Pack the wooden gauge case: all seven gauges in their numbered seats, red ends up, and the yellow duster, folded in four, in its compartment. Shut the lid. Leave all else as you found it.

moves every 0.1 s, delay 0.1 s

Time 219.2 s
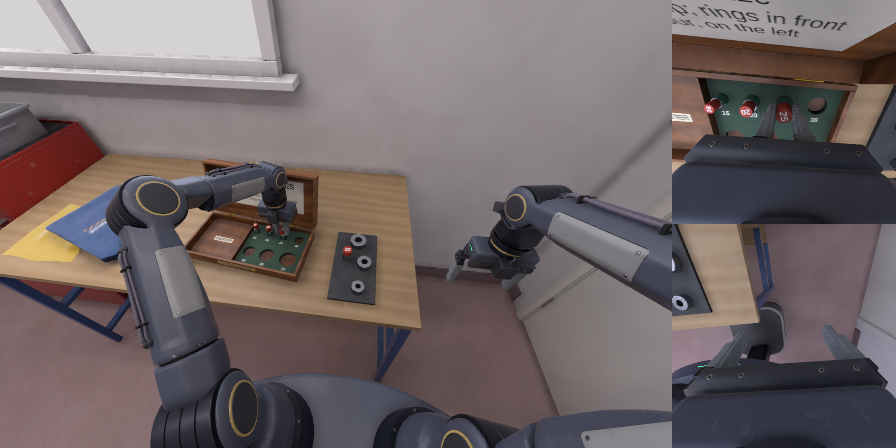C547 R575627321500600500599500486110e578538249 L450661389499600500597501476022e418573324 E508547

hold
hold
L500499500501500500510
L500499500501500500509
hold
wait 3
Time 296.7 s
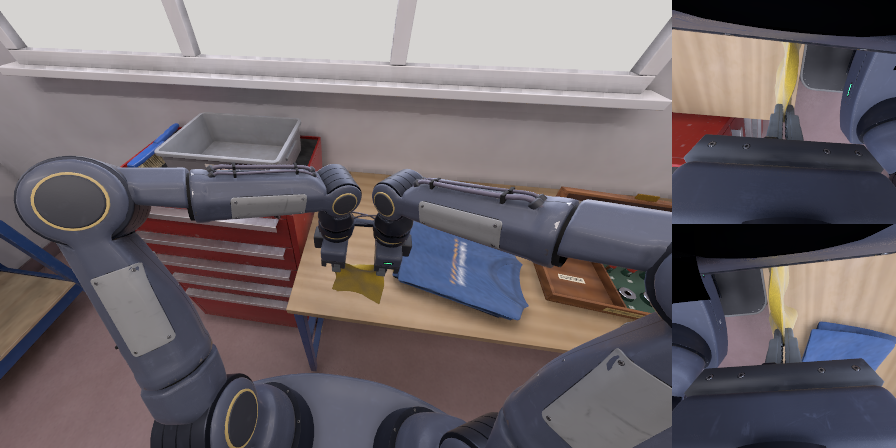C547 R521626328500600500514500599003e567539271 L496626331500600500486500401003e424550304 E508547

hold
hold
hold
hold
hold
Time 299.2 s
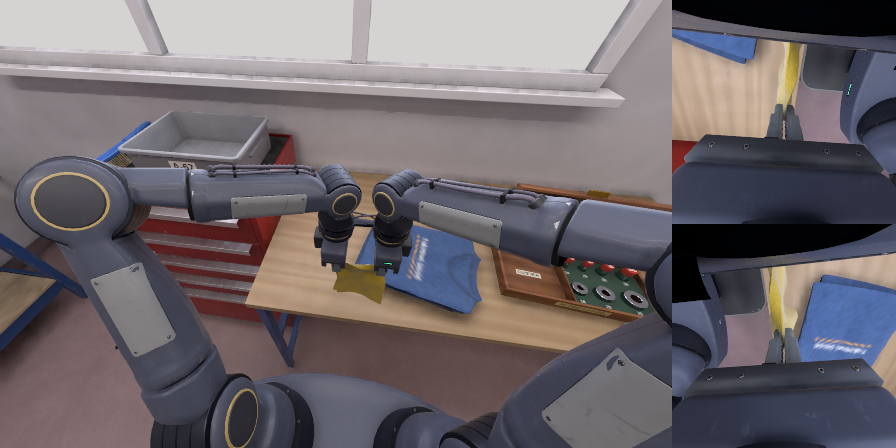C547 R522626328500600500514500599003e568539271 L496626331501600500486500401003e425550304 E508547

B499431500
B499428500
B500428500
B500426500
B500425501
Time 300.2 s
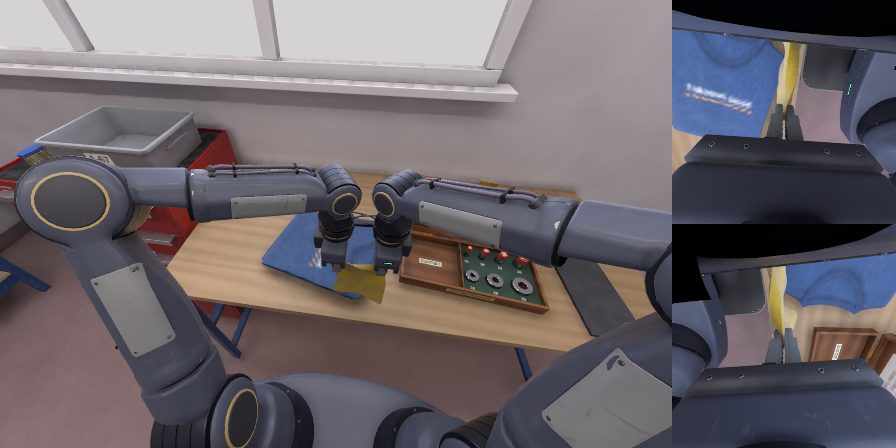C547 R521626328500600500514500599003e568539271 L496626331500600500486500401003e425550304 E508547

B499436500
B499439500
B500442500
B500449500
B500454500
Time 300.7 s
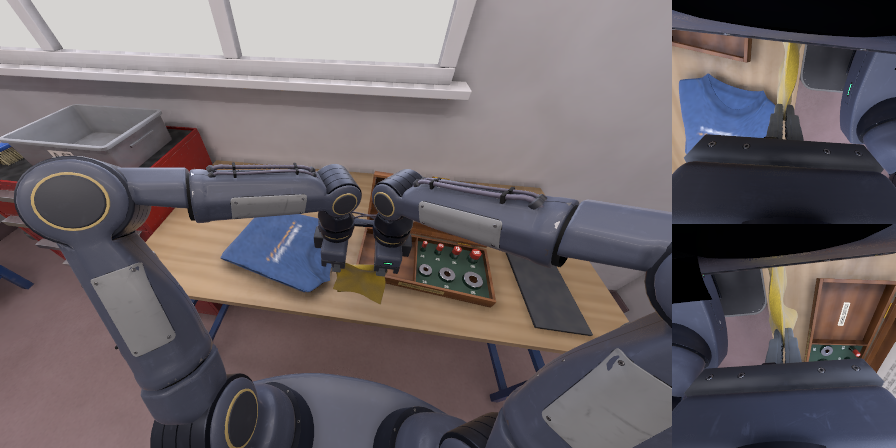C547 R521626328500600500514500599003e567539271 L496626331500600500486500401003e424550305 E508547

B500460500
B500466500
B500473500
B500479500
B500485500
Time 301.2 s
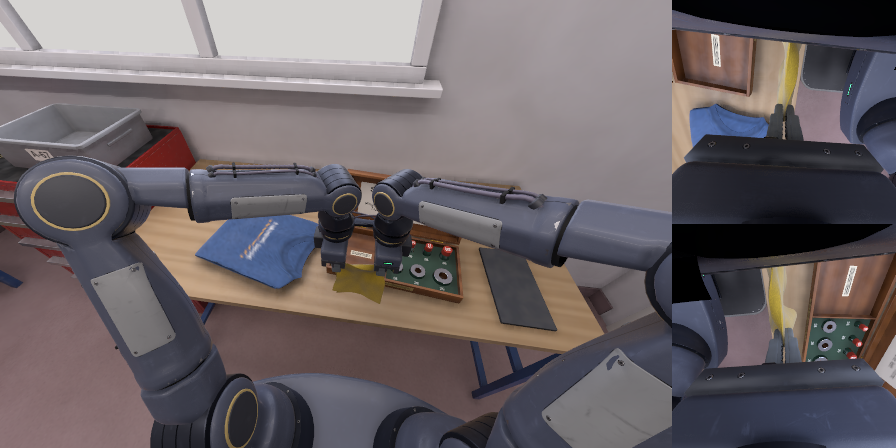C547 R521626328500600500514500599003e567539271 L496626331500600500486500401003e424550305 E508547

hold
hold
hold
hold
hold
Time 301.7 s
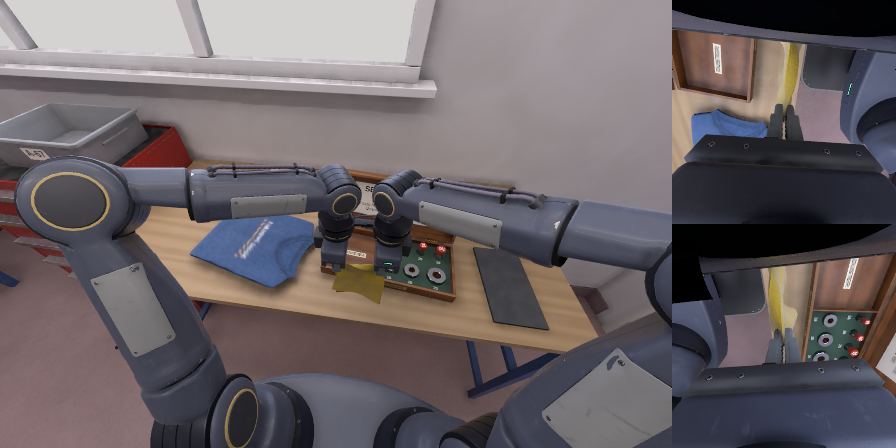C547 R521626328500600500514500599003e568539271 L496626331500600500486500401003e425550304 E508547

hold
hold
hold
hold
hold
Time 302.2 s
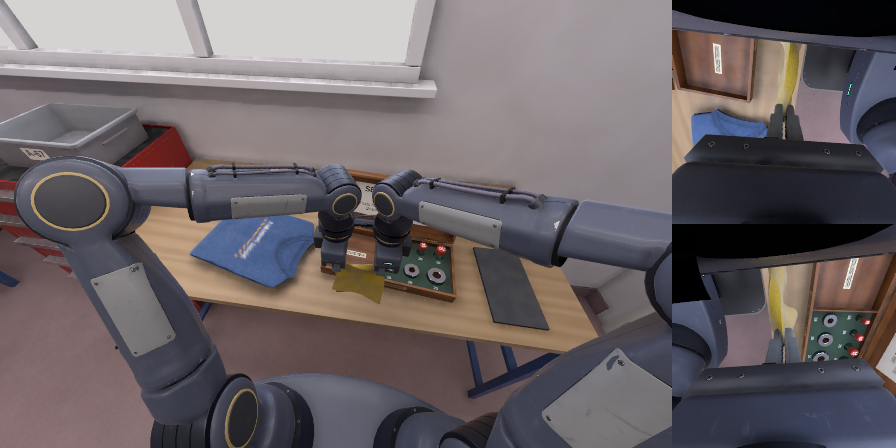C547 R521626328500600500514500599003e567539271 L496626331500600500486500401003e424550304 E508547

R496510502500502500500 L496510504500502500500
R491522505500505500500 L492522510500505500500
R487531508500507500500 L488531515500507500500
R487533510500508500500 L488533517500508500500
R490531516500507500500 L491531522500507500500
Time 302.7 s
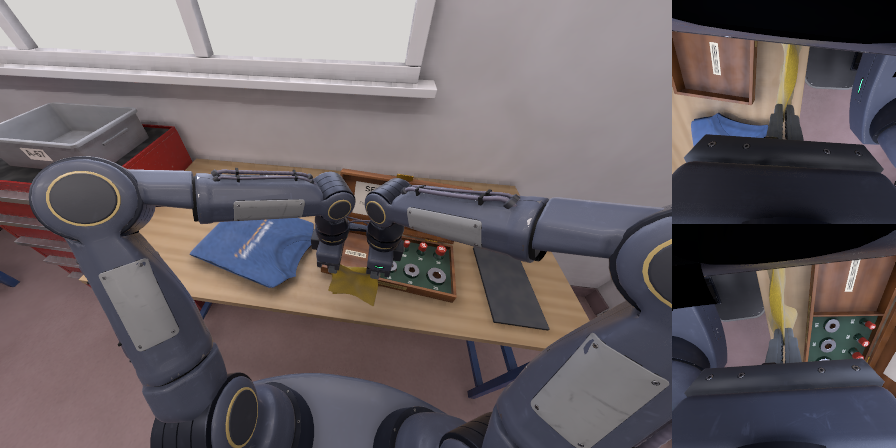C547 R518634330500600500520500598003e564541277 L493634335500600500480500402003e423553308 E508547

R495525524501506500500 L496525529501506500500
R503517531 L503517534
R509508535 L508508536
R511504537 L511504537500500500500e512520523
R511504538500500500500 L511504538e514521523
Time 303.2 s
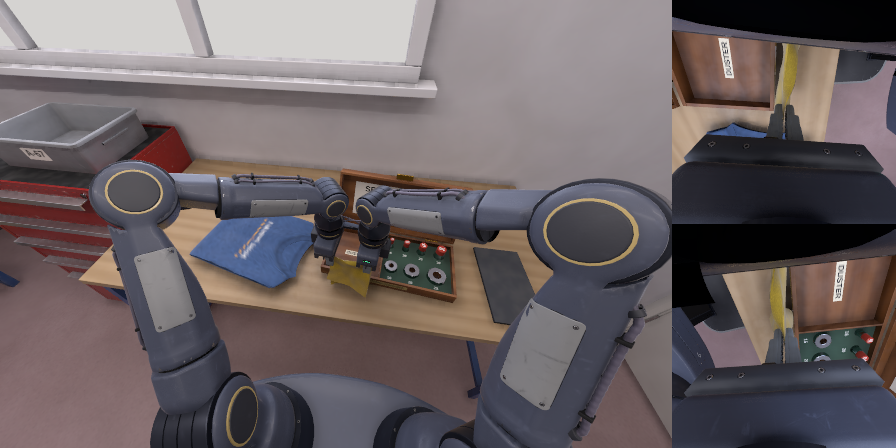C547 R517646344500600500529500596003e559547291 L492646350500600500472500404003e426562318 E508547

R511506537 L511506536e515520521
R511508535 L511508535e517520519
R510513531 L509513532e516521518
R508516526 L507516527
R506520523 L506519523
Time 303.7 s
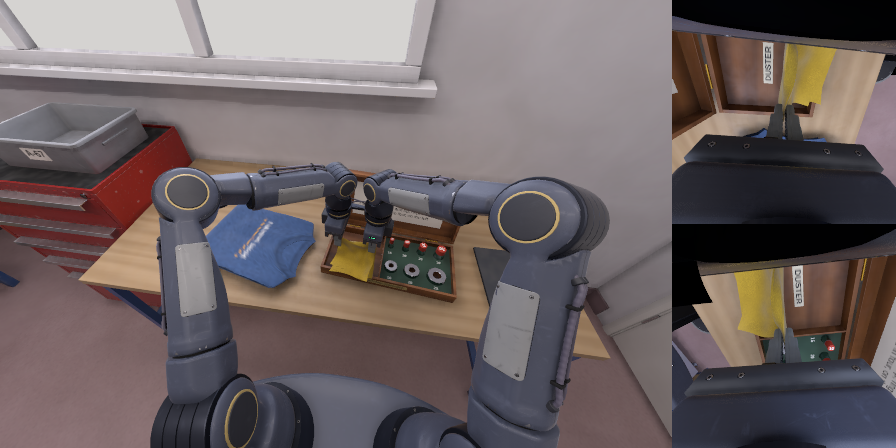C547 R523650363500600499529501596003e558556302 L498650370500600499472499404003e434573329 E508547

R506523521 L506523520
R506524519 L506524519
R506524519 L506524519
R505521517 L505521517
R505518514 L504518514
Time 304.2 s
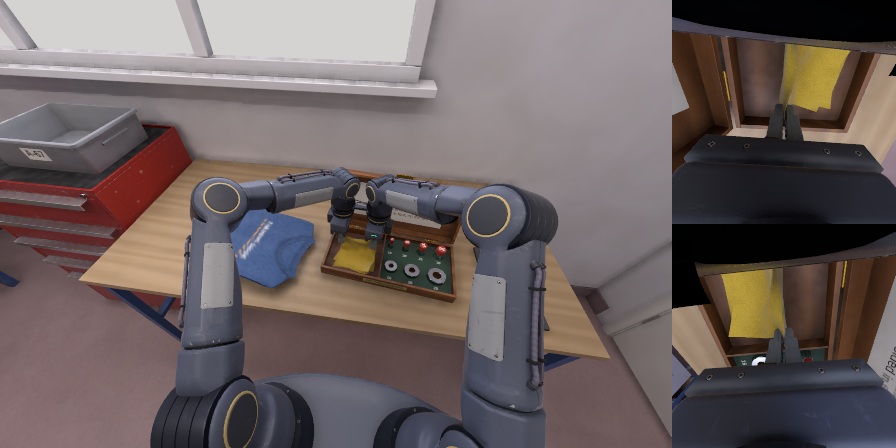C547 R526662374500600500529500596003e557567312 L501662381500600499472499404003e441583336 E508547

R503510507 L502510508
L501503502
hold
hold
R500500499
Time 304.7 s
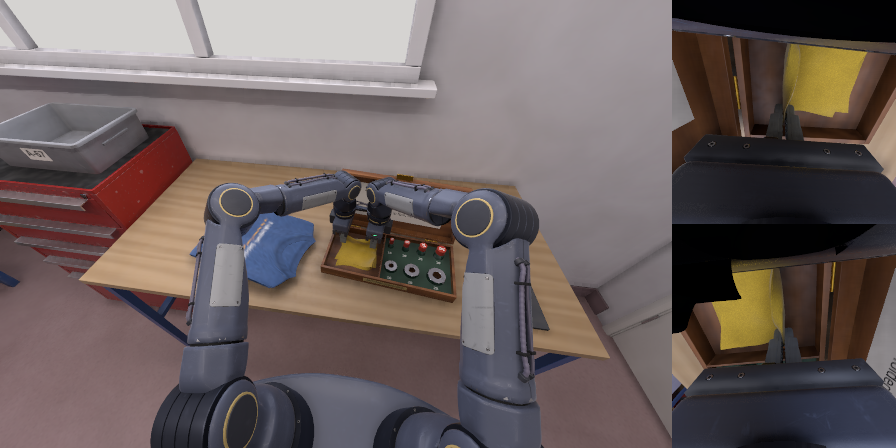C547 R527666379500600500529500596003e556571315 L502667386500600500472500404004e444587338 E508547

hold
R500500499
hold
R500499499
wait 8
R500499499500500500525 L500501498500500500524
hold
hold
hold
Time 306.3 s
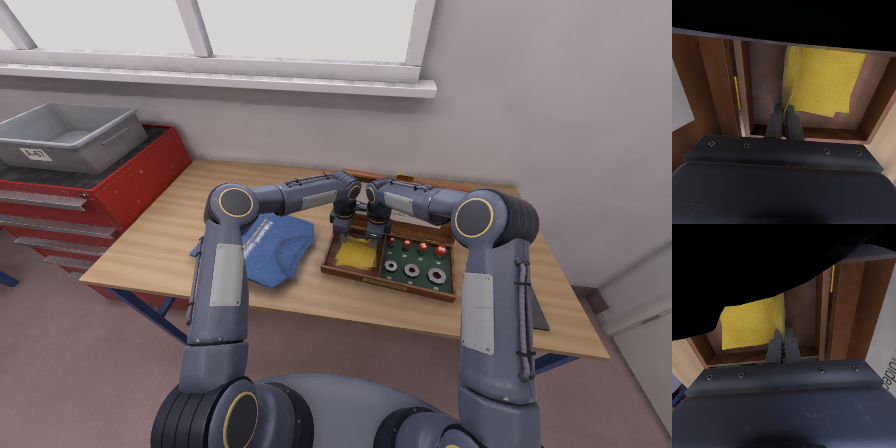C547 R527666378500600500529500596003e556571315 L502668385500600500472500404012e444587338 E508547

hold
hold
hold
hold
R501499501 L500497501
R502498505 L501494504
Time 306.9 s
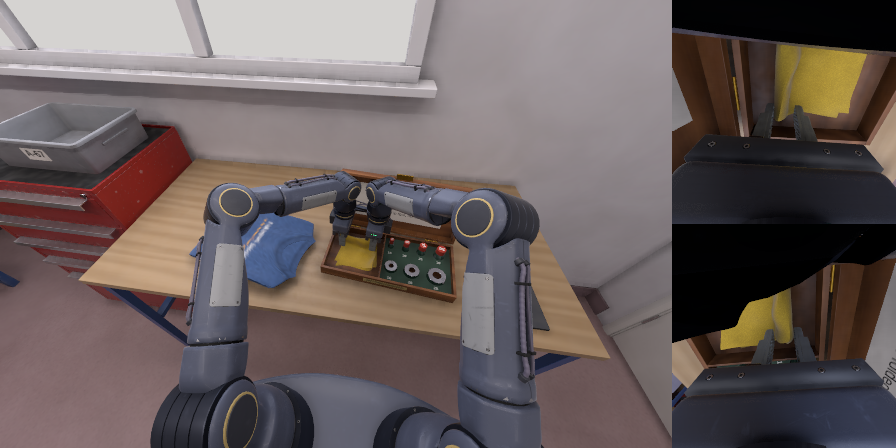C547 R527666378500600500529500596028e556571315 L502668385500600500472500404028e443587338 E508547

R503497507 L503493507
R503495508 L503493508
R502490504 L501490504
R499482496 L500483497
R498472488 L497475490
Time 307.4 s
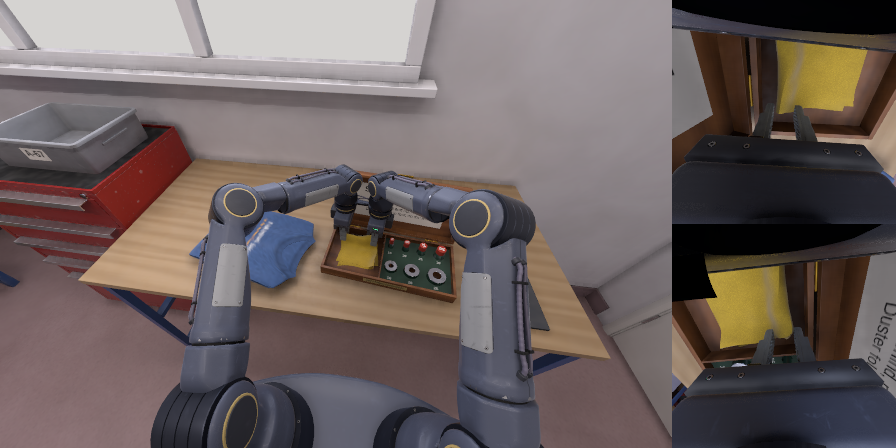C547 R528663381500600500529500596028e556572316 L503664388500600499472500404028e446587338 E508547

R499463481 L492467483
R503458478 L484466479500500500540
R509455475 L474471475500500500540
R512460479501505501540 L468485472500501500540e465480482
R510467490505514503540 L466502471500503500540e465487484
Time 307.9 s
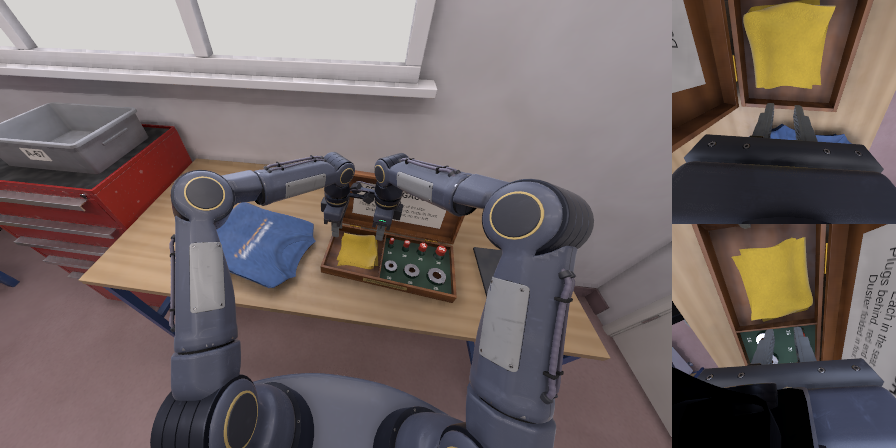C547 R530643372500600501529499596028e560559305 L495649379501600500472500404028e437575331 E508547

R508474500508523505540 L467515471500504500540e468492485
R507477505510528506540 L470520471500505501531
R507477508511531506540 L474519474500504501500
R507477510511530506528 L482514481499503500500
R508478511511531506500 L488509487499502500500
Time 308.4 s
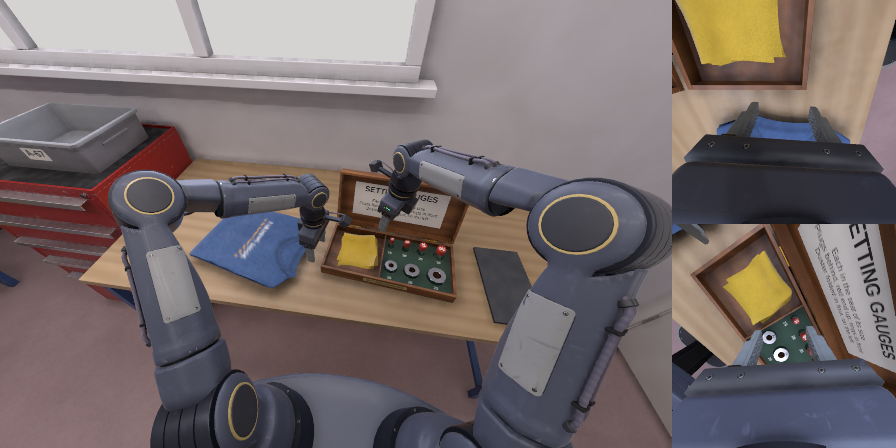C547 R534629373495598518569490572070e563550293 L480656365500600501465501406079e421569323 E508547

R508478511511530506500 L495504494
R508477510511531506500
R508476510511531506500
R508477510511530506500 L500499499
R509478510511530506500
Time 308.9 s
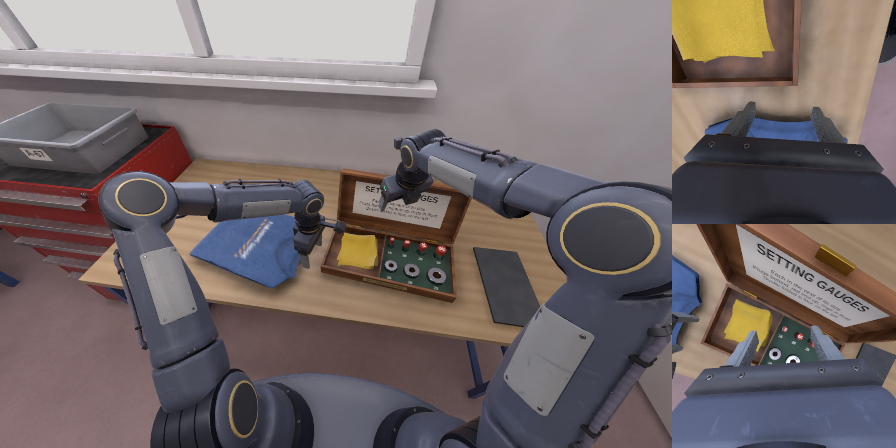C547 R538618379501592539597490522076e561544285 L478658363500600500464500407080e418569322 E508547

R510479511511530506500
R510480513511530506500
R510483520509524505500
R512485531505512502500
R513488536
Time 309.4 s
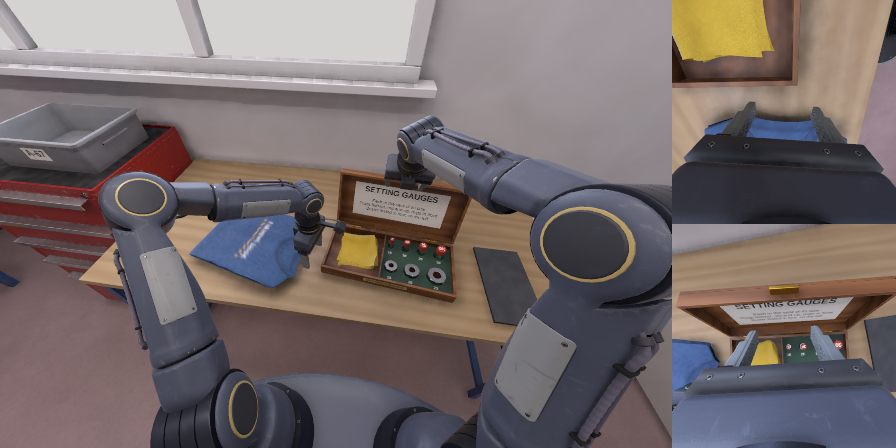C547 R543608388514585551596500474076e554542282 L478658363500600500464500407080e419569322 E508547

R511493531500500500500
R505496518
R503497507
hold
R500499499
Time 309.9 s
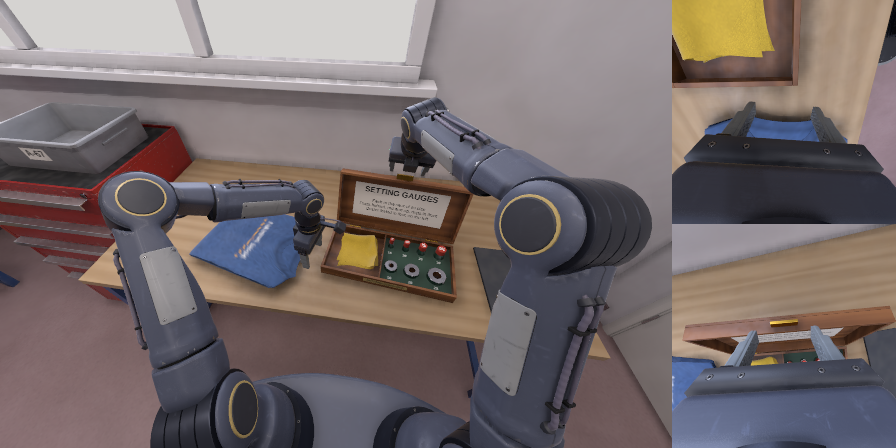C547 R547605399514585551596500473076e553548292 L478658363500600500464500407080e418569321 E508547

hold
L500504499
L500515499
L500524499
L500528500
L497523501
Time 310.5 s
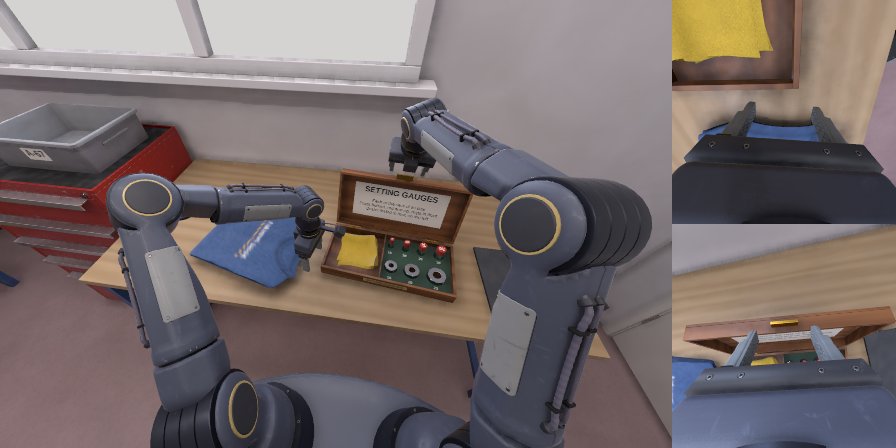C547 R547605399514585551596500473076e553548292 L477664363500600500464500407080e419571323 E508547

L492513503
L486504505
L482500508e488504497
L480499509501501500500e487505497
L479499511
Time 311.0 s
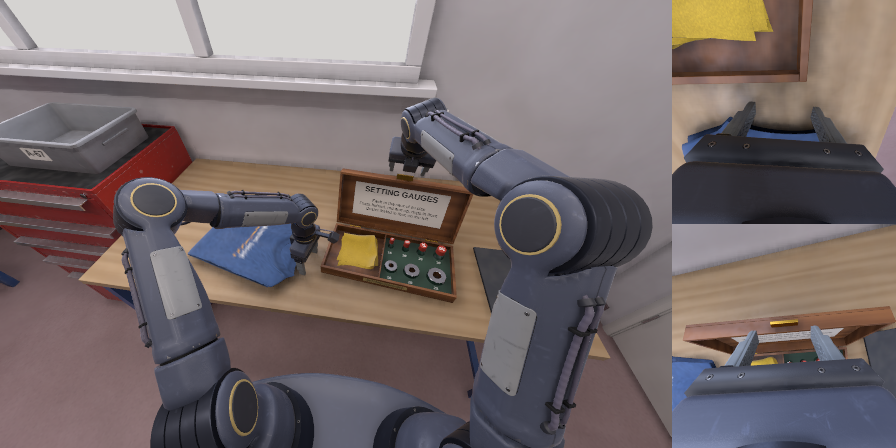C547 R547605399514585551596500473076e553548292 L472670365500600500464500407080e416575325 E508547

L478499511500501500500
L477500511
L477500511500501501500
L477500512
L478500512500501500500
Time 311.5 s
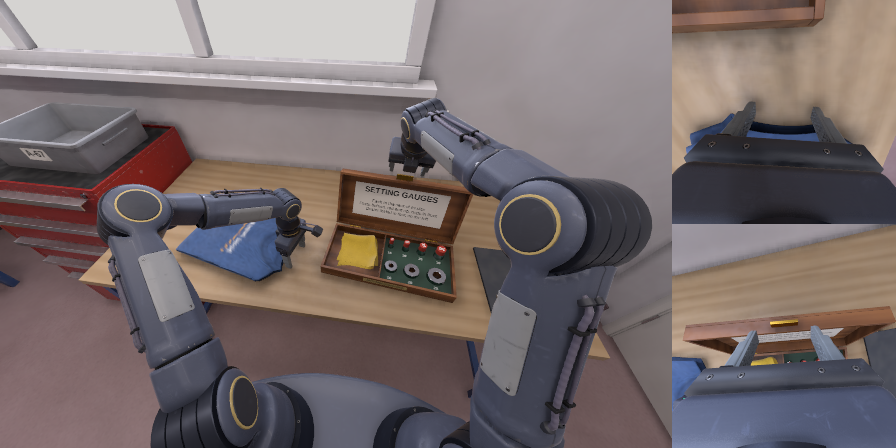C547 R547605399514585551596500473076e553548292 L461670371500600500462500408080e411576323 E508547

L479500511
L484500507
L492500504
hold
hold
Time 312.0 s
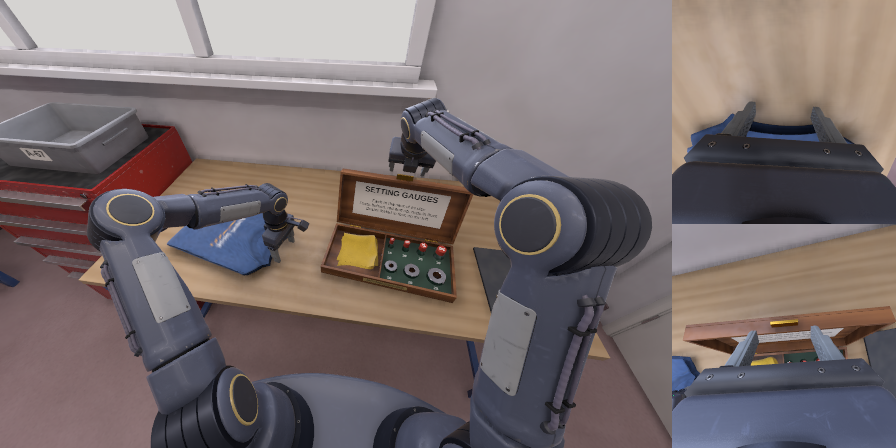C547 R547605399514585551596500473076e553548292 L452670376501600500461500408080e407578321 E508547

hold
hold
hold
L502499498
hold
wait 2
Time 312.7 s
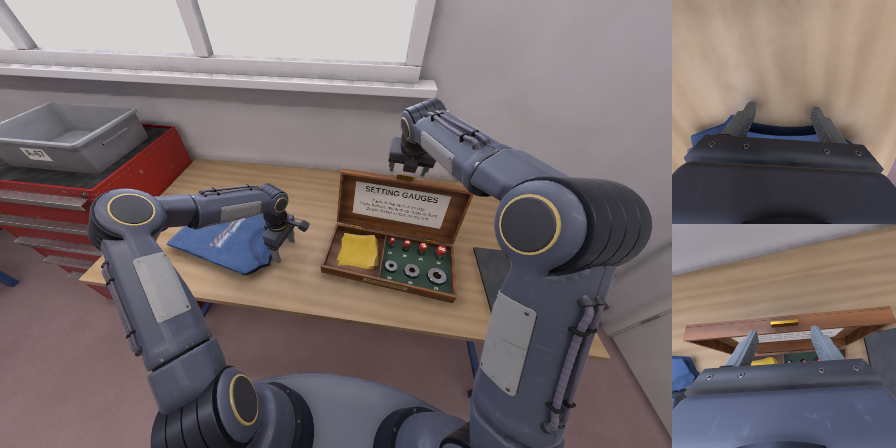C547 R547605399514585551596500473076e553548292 L452671376500600500461500408080e408578321 E508547

R502506503 L505491497
R503512507 L508481494
R504516509 L504471490
R504515509 L495464487e494481482
R504514508 L489459484500499500500e492479476
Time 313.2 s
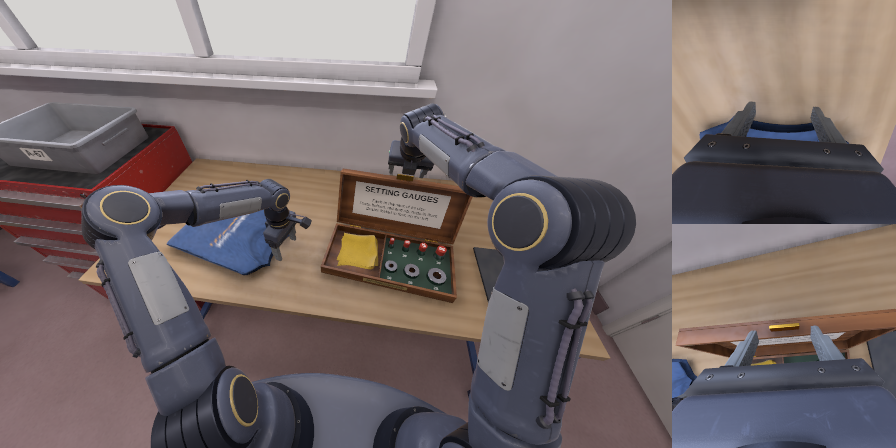C547 R548610402514585551596500473076e553549295 L454664374500600500461500408080e408573319 E508547

R503513507500500500460 L487457483500498500500e493477473
R503508504500500500460 L487457483
R502502500500500500460 L489461485499499500500
L491469488499499500500
R500499499501500500460 L493477491
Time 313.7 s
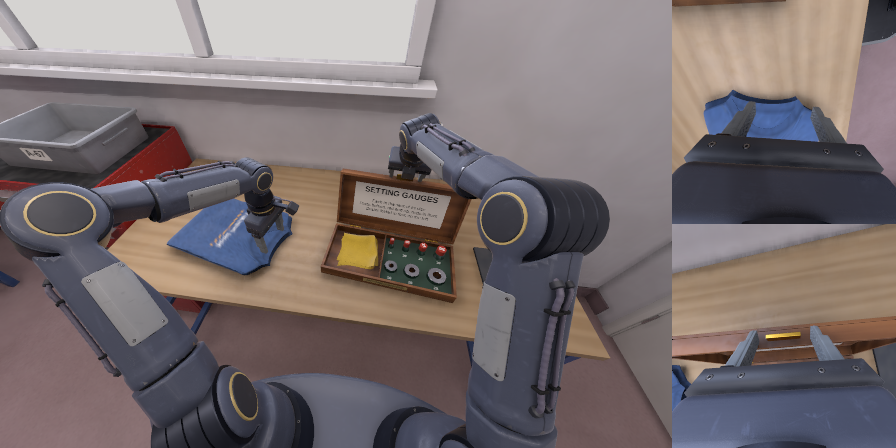C547 R549615405514585551596500473068e553552299 L448643366500600500463501407080e405561305 E508547

R500499499501500500460 L497489495
R501499499500500500490 L500496498
R501499499500500500490
R501499499500500500490
hold
hold
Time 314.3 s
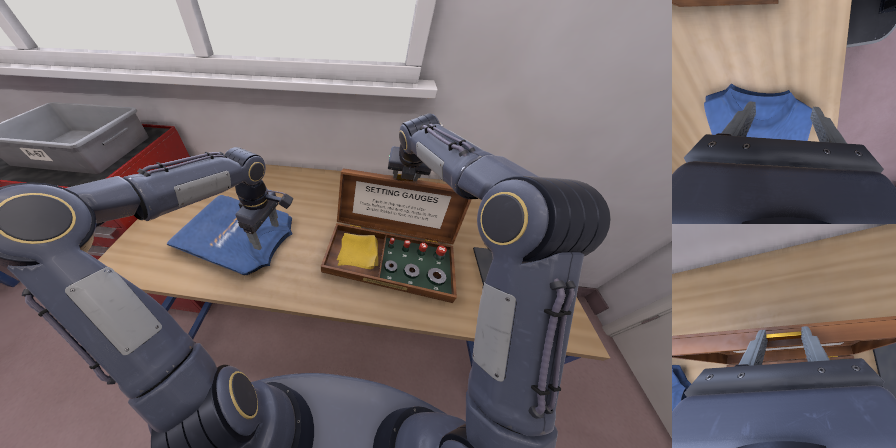C547 R549615405514585551596500473050e553552299 L446637364500600500463500407080e405558300 E508547

hold
R500497492
R498494484
R494492473
R492492464
R490495457
R488498452
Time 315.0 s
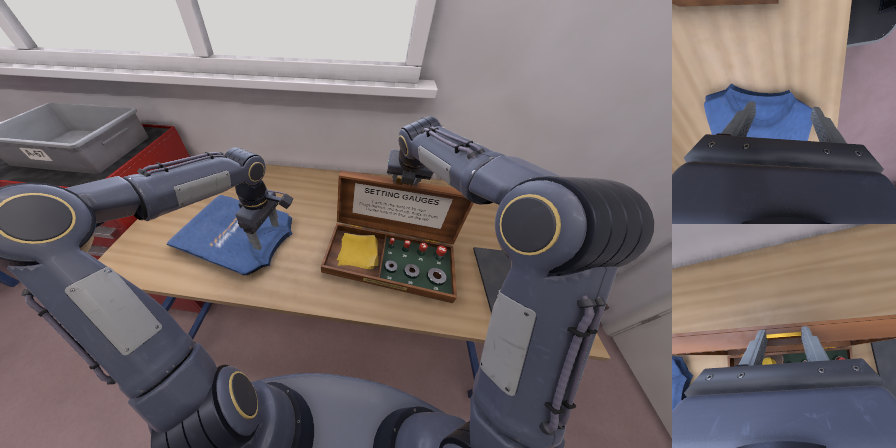C547 R546613396514584552596500473050e553546290 L446637364500600500463500407080e405558300 E508547

R487504450
R487509452
R488514452
R488519454
R488523457499501500500
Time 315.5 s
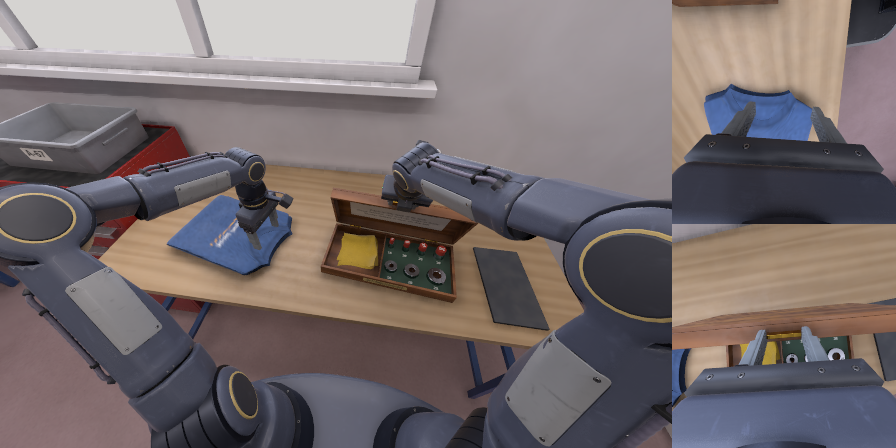C547 R540616372514584552596500473050e555538272 L446637364500600500463500407080e405558301 E508547

R489527460
R489532463
R490535466
R491538470
R492540474
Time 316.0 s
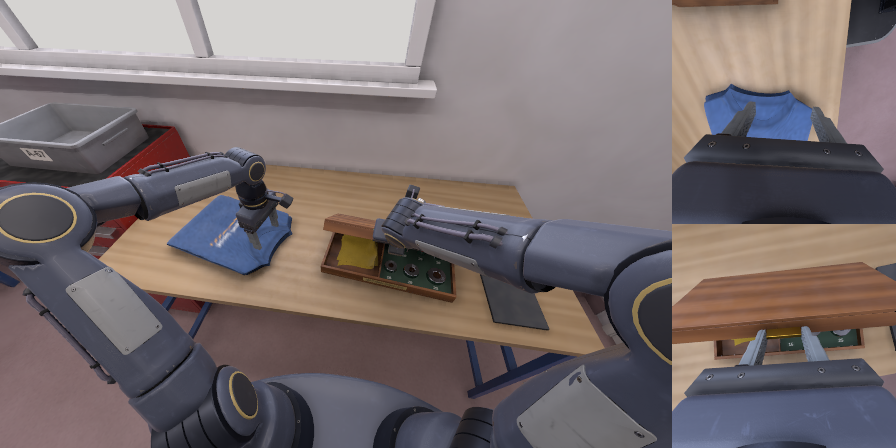C547 R534631352514584552596500473050e553535265 L446637365500600500463500407080e405558301 E508547

R493539480
R495535485
R496531489 L500499499
R497525493
R498520495
